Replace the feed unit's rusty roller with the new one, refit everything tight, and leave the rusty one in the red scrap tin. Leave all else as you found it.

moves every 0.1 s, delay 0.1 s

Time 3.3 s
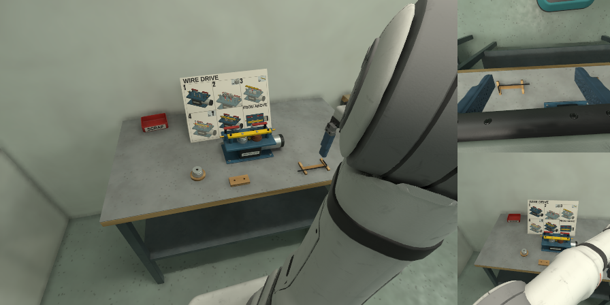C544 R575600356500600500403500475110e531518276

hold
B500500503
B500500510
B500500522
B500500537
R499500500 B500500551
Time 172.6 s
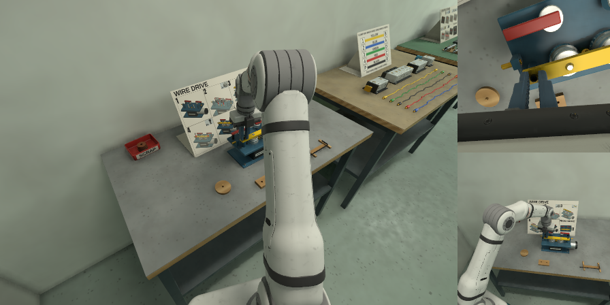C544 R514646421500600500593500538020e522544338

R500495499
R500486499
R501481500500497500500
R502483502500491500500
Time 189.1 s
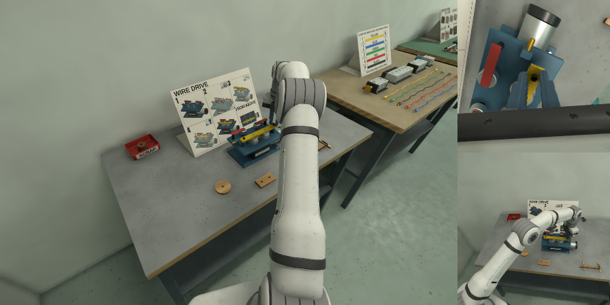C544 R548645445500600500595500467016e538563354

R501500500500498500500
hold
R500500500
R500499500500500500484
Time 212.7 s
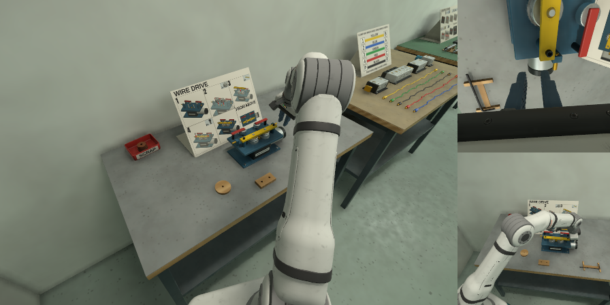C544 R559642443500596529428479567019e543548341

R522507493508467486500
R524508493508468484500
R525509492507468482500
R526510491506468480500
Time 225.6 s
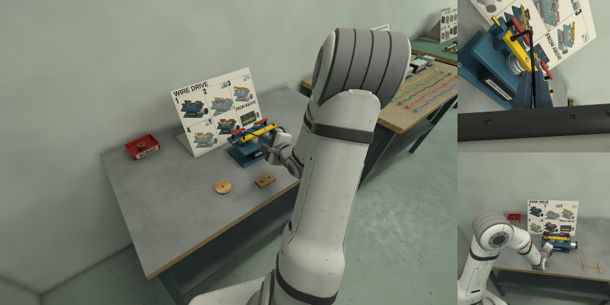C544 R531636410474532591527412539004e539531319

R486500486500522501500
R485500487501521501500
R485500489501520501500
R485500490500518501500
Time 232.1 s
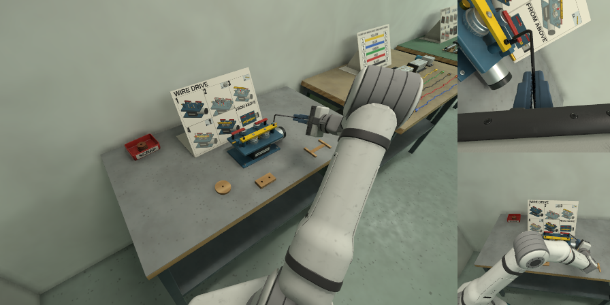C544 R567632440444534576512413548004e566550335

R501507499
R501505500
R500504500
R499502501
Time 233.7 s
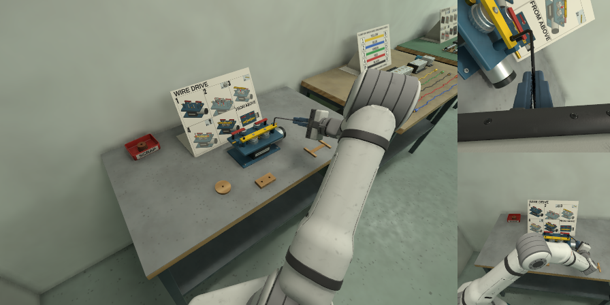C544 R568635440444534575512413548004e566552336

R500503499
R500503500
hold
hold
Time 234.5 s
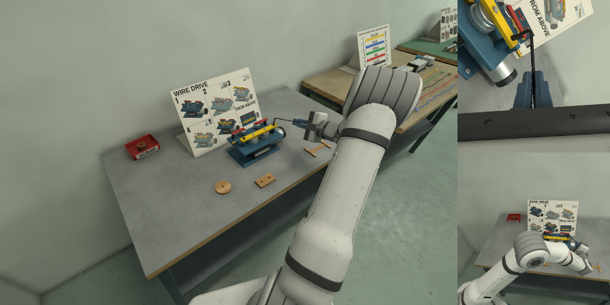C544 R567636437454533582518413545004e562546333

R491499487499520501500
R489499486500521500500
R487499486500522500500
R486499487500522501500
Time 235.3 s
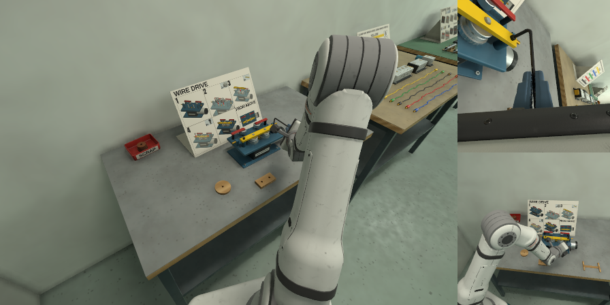C544 R558636427515534593542413525004e538535326

R485500495500516501500
R486500496501513501500
R489500497501507501500
hold
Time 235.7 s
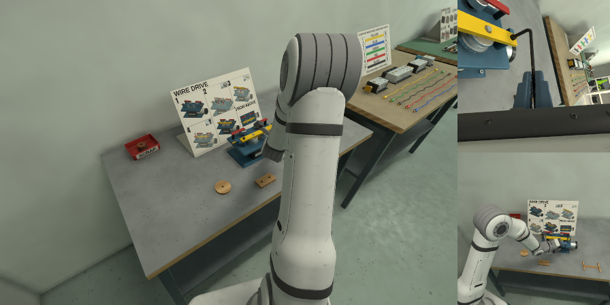C544 R554636425538534586547413513004e530535327

hold
hold
R492499499500505501500
R487499499500512501500
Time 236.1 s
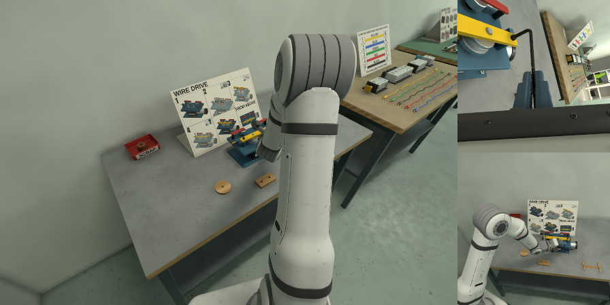C544 R553636425539534586547413513004e529535327

R483499499500516501500
R481500501501517501500
R481500502501518501500
R480500504501518500500
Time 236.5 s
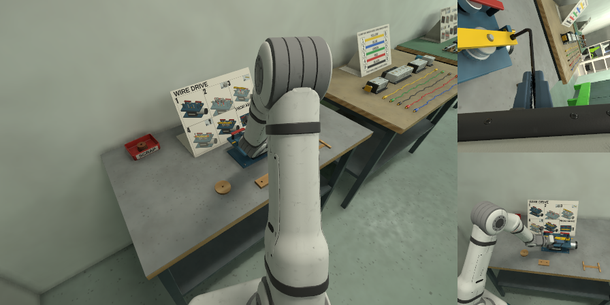C544 R547636424563534570549413499004e519538331

R482500505501516501500
R484500505502513501500
R488500505502507501500
hold
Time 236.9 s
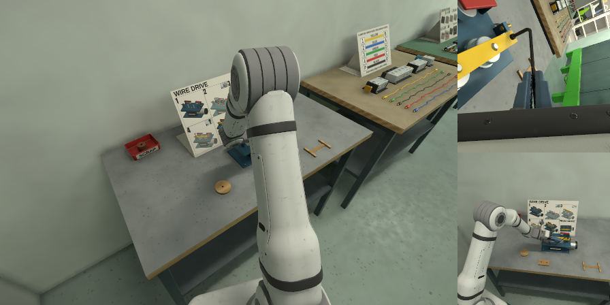C544 R543636425576534555547413489004e512543336

hold
hold
R499500501501496500500
R503500499500494500500
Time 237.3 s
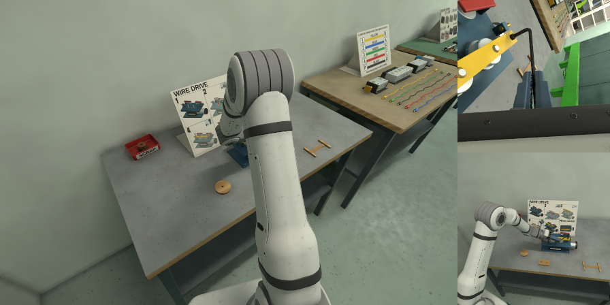C544 R543636425576534555547413488004e513543336

R505500499500494500500
R505499499500495500500
R503499499500497500500
R501498499
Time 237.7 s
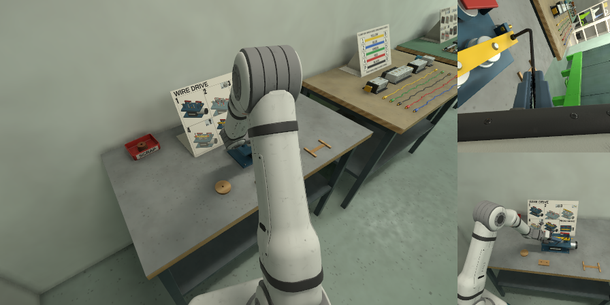C544 R545636424571534562548413492004e515541333

R500496499
R500495499
R500494499
R500495500
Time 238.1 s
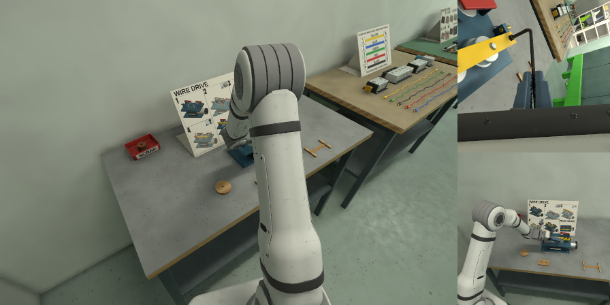C544 R545635424571534562548413492004e516540332

hold
hold
R500499500
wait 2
R500496500
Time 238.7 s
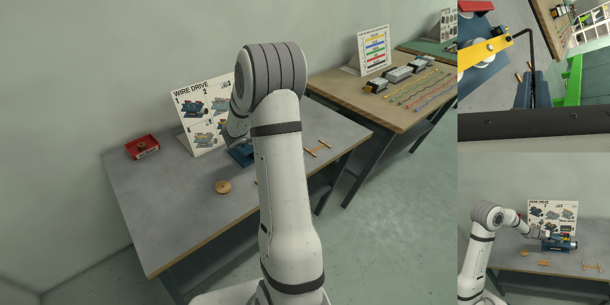C544 R545633424571534562548413492004e516539332

R501492500
R501491500500499499500
R500492500500498498500
R501493501496495494500
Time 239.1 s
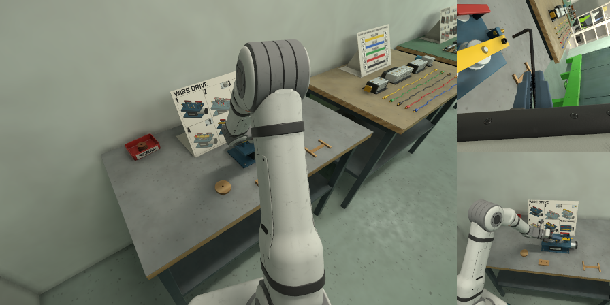C544 R545630424571533563547412493004e516538330

R502492501491492490500
R504492501486489487500
R505492501483488484500
R507493501481487481500
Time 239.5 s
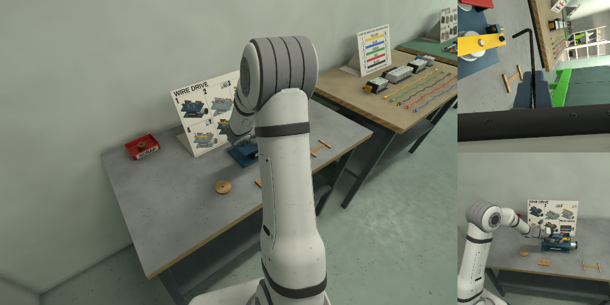C544 R547627425567532567529406516004e518535327

R509495502479485479500
R513497502477484476500
R516499502476484474500
R519502503474483472500
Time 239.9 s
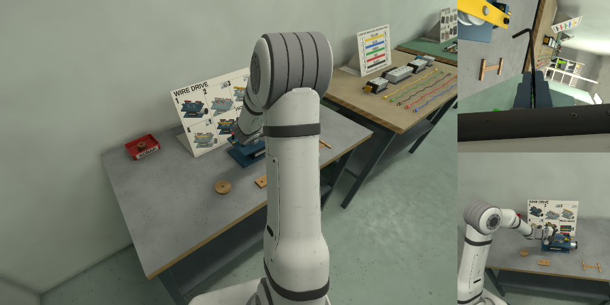C544 R552626426563532571489413549004e522534325

R521504504472482470500
R524507503470481469500
R526510503470481468500
R528513504469480466500
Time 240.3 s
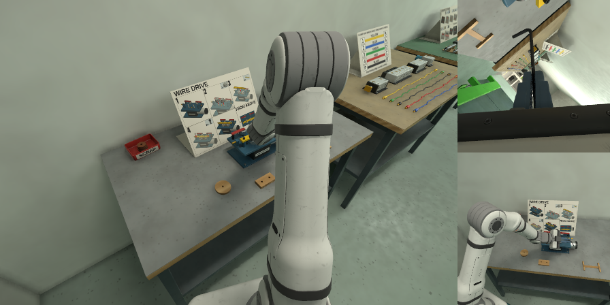C544 R562629428558536573441456568004e528534326

R529516504468480465500
R530518504468479465500
R531520504468478465500
R531522504468477466500
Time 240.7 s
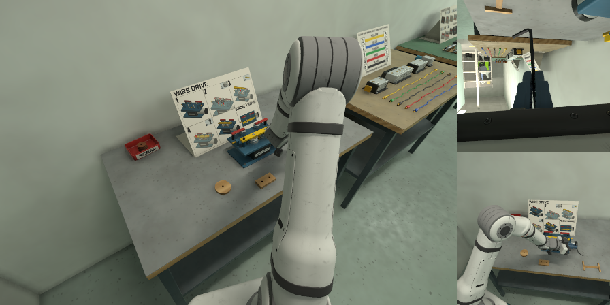C544 R576638430554542573416532544004e536537330

R530523504469477466500
R529523503470476466500
R527524503470475467500
R525524503471475468500
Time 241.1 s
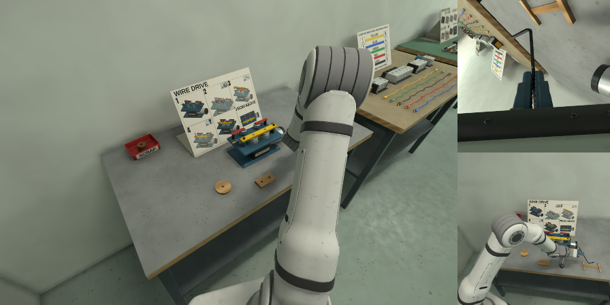C544 R588648432550549572438578490004e545543335

R523524503473475469500
R520523502474475470500
R517522502475475472500
R513520501477475474500
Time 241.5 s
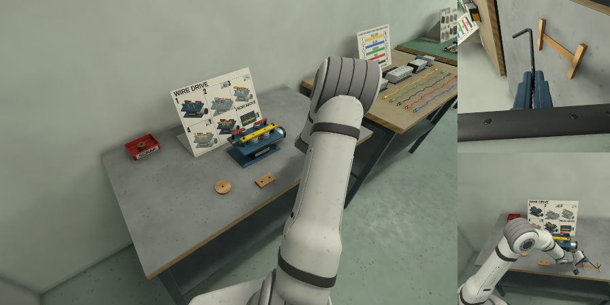C544 R596657433546554571480584449004e552548340

R511520501479476476500
R509517501482478478500
R506516500484480480500
R504513500486482483500
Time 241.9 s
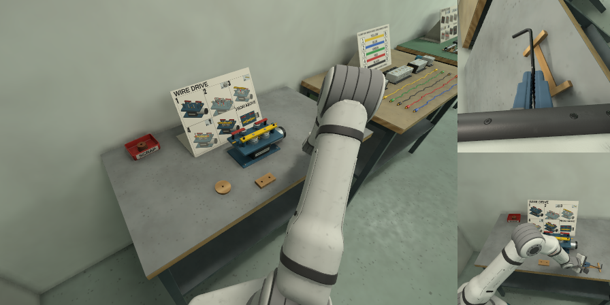C544 R600665433541559569531562428004e556553342

R502512500488484486500
R501510500491488489500
R500508500494492493500
R500507500497496496500
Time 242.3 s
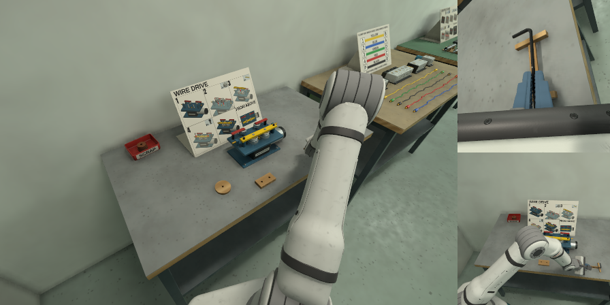C544 R600670433538562568551548428004e558555344

R500507500499498499500
R500507500
R500506500500500500500
R500505500
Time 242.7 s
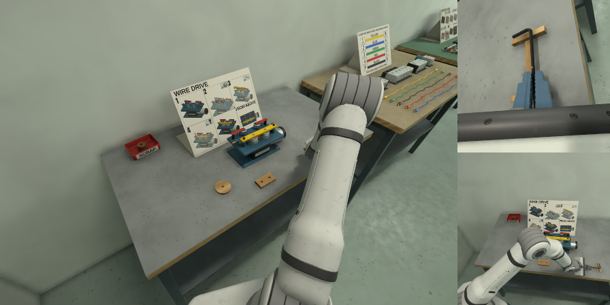C544 R600672433538562568552547428004e559557345

R500503500
hold
hold
R500500500500500500514
R500500500500500500506
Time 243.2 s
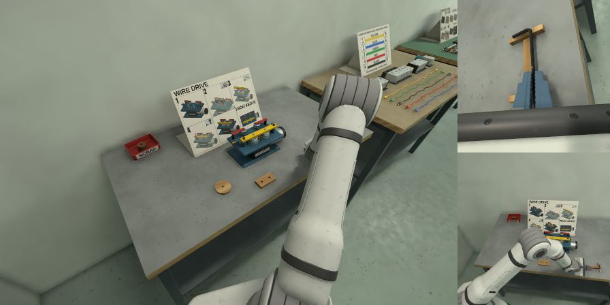C544 R600673433538562568551547428004e559558345

hold
hold
R500499499
R502493496
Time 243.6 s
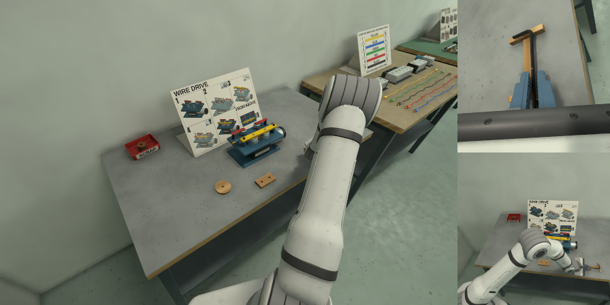C544 R600673433538562568552547428010e559558345

R505485494500500500540
R506477494500500500540
R505471494500500500540
R502461496500500500540
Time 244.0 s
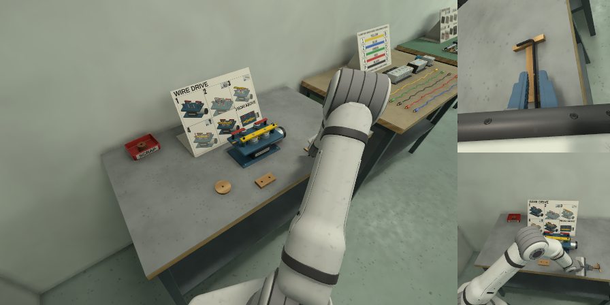C544 R602664431538562568552547429022e558551340

R500452498500500500538
R500448500
R500451500
R500461500
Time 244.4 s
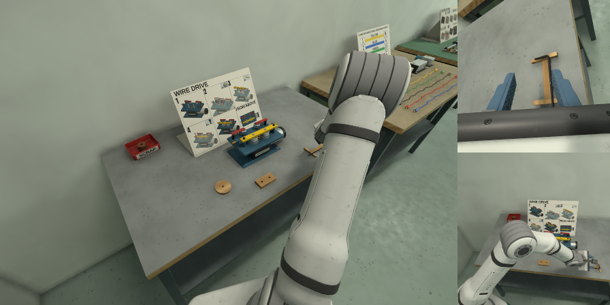C544 R602644430538562568552547429058e554540329

R500474500
R500488500
R500496500
hold
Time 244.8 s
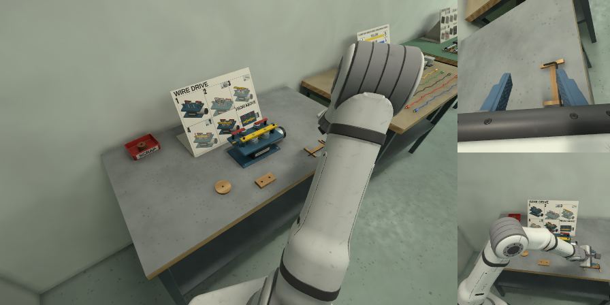C544 R602637430538562568551547428060e552537326

hold
hold
hold
R500501500
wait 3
